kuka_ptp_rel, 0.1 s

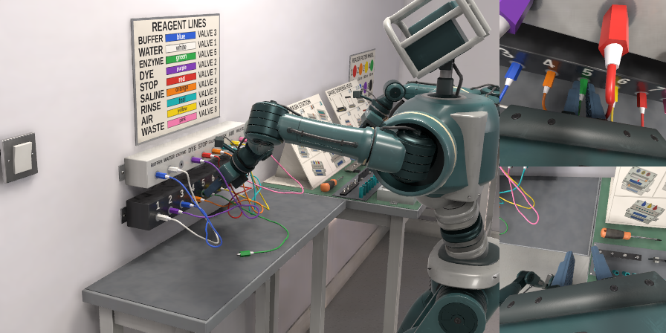R joints 86 108 -79 130 94 -60 3, 366 -396 1042, 53 19 -82, 34 -94 0, 31. L joints 102 17 -119 88 51 -56 93, 630 64 969, 72 1 -69, 2 -100 0, 12. Torso joints 404. Base. Camera -234 1564 1516, 43 -86 -26, -90 -45 1

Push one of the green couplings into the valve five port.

L: PTP_REL {A1 0.07, A2 0.22, A3 -0.02, A4 0.48, A5 -0.19, A6 -0.17, A7 0.24}
L: GRIP(0.0)
